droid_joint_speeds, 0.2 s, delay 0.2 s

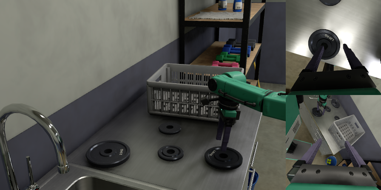R joints 93 60 -43 114 -55 85 -37, 305 -48 377, 19 73 -66, 92 9 37, 80. L joints 91 136 -92 128 -97 86 60, 207 426 49, 4 11 -99, 92 -39 0, 66. Torso joints 778. Camera -579 1014 625, 87 -33 -37, -37 -93 -5

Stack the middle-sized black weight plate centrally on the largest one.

[0.00, 0.00, 0.00, 0.00, 0.00, 0.00, 0.00, 0.00, -0.05, -0.03, -0.22, -0.03, -0.13, -0.22, 0.03, 0.18, 0.000]
